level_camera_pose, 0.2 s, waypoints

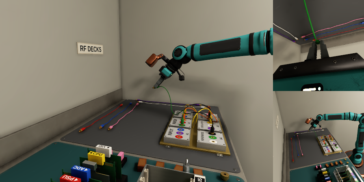R 117 168 1010, -57 78 27, -42 1 -91, 12. Base. Camera 342, 0 19 98, 100 1 0
R529542502443578527458501409012 B500500500

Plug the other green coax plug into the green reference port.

R534541493446584508486500401000
